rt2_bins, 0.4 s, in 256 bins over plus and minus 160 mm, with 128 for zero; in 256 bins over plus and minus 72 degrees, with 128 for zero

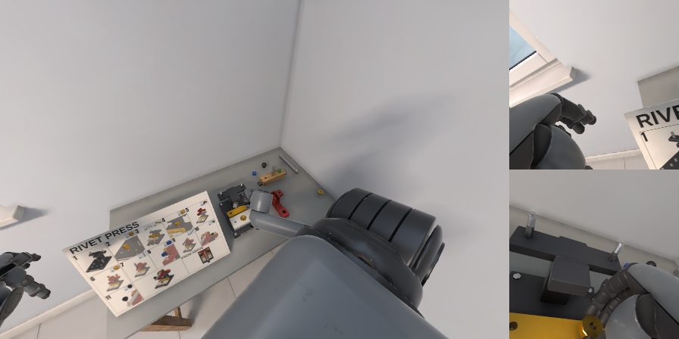R 445 -334 843, 12 14 -98, 77 -64 1, 18, tips 15 31 123, 25 67 124, 6 65 123, -13 40 63. L 557 267 1057, 1 -2 -100, -98 -18 0, 96, tips 17 13 122, 29 -106 123, 6 -107 125, -18 -107 121. Base. Head -44 47. Camera 107 -55 1547, 49 -48 -73, -70 -71 0

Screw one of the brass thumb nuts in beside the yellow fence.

0 129 129 129 129 128 57 246 125 117 135 128 134 131 128 133 131 128 128 126 128 128 128 128 128 128 0 128 128 128 128 128 128 128 128 128 128 128 128 128 128 128 128 128
